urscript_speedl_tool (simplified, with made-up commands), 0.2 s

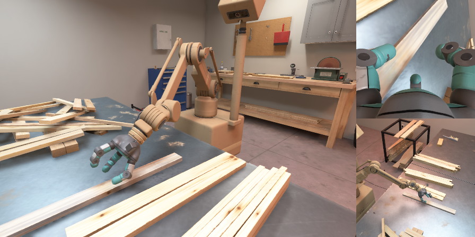R -218 327 490, -62 59 -52, -78 -40 47, 69, tips 0 -45 120, 39 23 119, -39 22 119. Camera 404, 0 32 95, 100 0 0

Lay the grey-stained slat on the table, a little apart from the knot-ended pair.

speedl(in_tool([-0.001, -0.002, 0.004, 0.00, 0.00, 0.00]), a=5)
rq_move(123)
set_thumb([0.000, 0.000, 0.000])
set_index([0.000, 0.000, 0.000])
set_middle([0.000, 0.000, 0.000])
